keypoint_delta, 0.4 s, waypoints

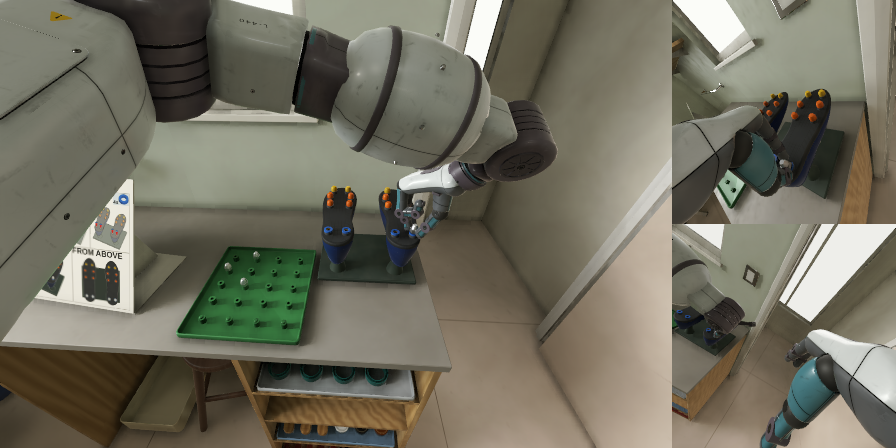R 449 45 202, 0 100 0, 5 0 100, 119, tips 21 -14 152, 30 130 154, 6 130 155. L 171 339 457, -2 100 1, 72 3 -69, 2, tips 20 -42 152, 24 -73 154, 9 -55 79. Base. Head 3 36. Camera 515, 0 59 81, 100 0 0

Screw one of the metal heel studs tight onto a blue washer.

R499500502500500500500501500t500500500i500500500 L497501504488500500522500504t505482495i502515495m500500500 B500501499 E501500
